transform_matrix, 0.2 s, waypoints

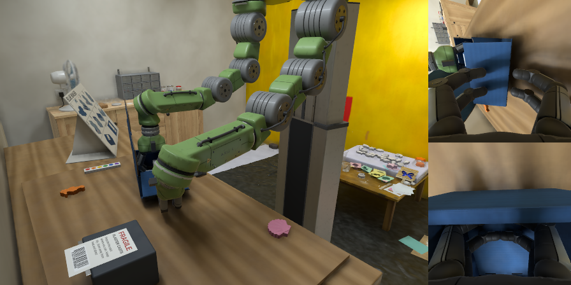R 550 -47 8, 2 0 -100, -99 10 -2, 0, tips 18 -7 126, 18 7 126, -18 7 126, -18 -6 126. L 563 170 63, -8 -79 -61, 6 61 -79, 41, tips 18 28 131, 18 -29 131, -18 -29 131, -18 28 131. Base. Camera 719 850 442, -39 -86 -34, -91 42 -2
right matrix: -0.100 -0.995 0.017 0.550 -0.995 0.100 0.000 -0.047 -0.002 -0.016 -1.000 0.008; gripper: 0.000; thumb: 0.018 -0.007 0.126; index: 0.018 0.007 0.126; middle: -0.018 0.007 0.126; ring: -0.018 -0.006 0.126
left matrix: -0.995 0.058 -0.081 0.563 0.100 0.607 -0.788 0.170 0.003 -0.792 -0.610 0.063; gripper: 0.041; thumb: 0.018 0.028 0.131; index: 0.018 -0.029 0.131; middle: -0.018 -0.029 0.131; ring: -0.018 0.028 0.131
base: 0.000 0.000 0.000

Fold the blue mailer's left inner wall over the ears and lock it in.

right matrix: -0.091 -0.996 -0.005 0.544 -0.996 0.091 0.002 -0.047 -0.002 0.005 -1.000 -0.007; thumb: 0.018 -0.008 0.129; index: 0.018 0.006 0.127; middle: -0.018 0.006 0.128; ring: -0.018 -0.005 0.128
left matrix: -0.996 0.052 -0.076 0.562 0.092 0.575 -0.813 0.138 0.001 -0.816 -0.578 0.081; gripper: 0.040; thumb: 0.018 0.027 0.130
base: 0.000 -0.001 0.000
